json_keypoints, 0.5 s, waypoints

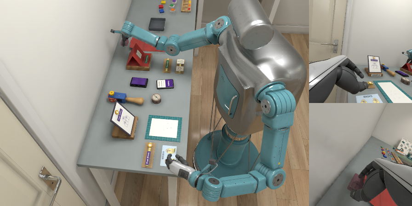R 526 -673 65, 26 -13 -96, -42 -91 0, 25, tips 15 18 124, 16 73 125, 6 43 65. L 470 227 124, -3 -84 -54, -93 22 -29, 6, tips 15 -32 125, 16 -62 125, 6 -44 75. Base. Camera 632 724 1157, -12 -61 -78, -97 25 -5
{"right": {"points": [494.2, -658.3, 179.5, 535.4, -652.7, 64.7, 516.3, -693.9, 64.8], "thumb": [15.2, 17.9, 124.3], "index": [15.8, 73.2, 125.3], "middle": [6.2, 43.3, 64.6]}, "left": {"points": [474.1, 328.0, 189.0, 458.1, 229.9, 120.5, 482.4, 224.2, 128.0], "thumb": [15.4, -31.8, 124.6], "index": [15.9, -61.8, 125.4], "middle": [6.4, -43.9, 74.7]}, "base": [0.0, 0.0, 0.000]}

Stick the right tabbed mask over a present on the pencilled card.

{"right": {"points": [491.4, -620.5, 242.7, 529.8, -620.9, 128.0, 517.7, -648.7, 128.0], "thumb": [16.3, 34.8, 121.3], "index": [17.4, 56.6, 121.5], "middle": [6.2, 44.3, 62.6]}, "left": {"points": [474.0, 328.1, 189.0, 458.2, 229.9, 120.6, 482.3, 224.3, 128.0], "thumb": [15.3, -32.0, 124.5], "index": [15.8, -62.1, 125.5], "middle": [6.4, -43.8, 74.8]}, "base": [0.0, 0.2, 0.000]}
